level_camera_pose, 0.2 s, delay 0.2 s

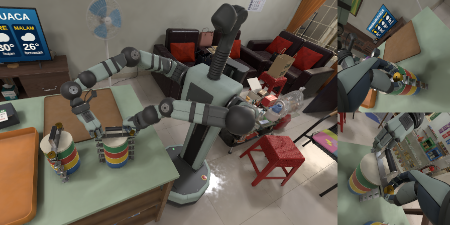R -219 598 471, 0 100 1, 76 1 -65, 21, tips 13 22 104, 20 56 105, 5 56 105, -8 34 55. L -73 599 502, 0 100 1, 86 0 -51, 21, tips 13 -23 104, 20 -56 105, 6 -56 105, -8 -34 55. Base. Camera 810, 10 67 73, 99 -15 0
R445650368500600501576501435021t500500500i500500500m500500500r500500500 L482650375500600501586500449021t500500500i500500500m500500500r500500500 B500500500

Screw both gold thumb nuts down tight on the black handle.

R445650368501600501562500422004t502511497i499494499m499494498r500500497 L482649375500600500575500434004t501490497i499505499m500505498r500501497
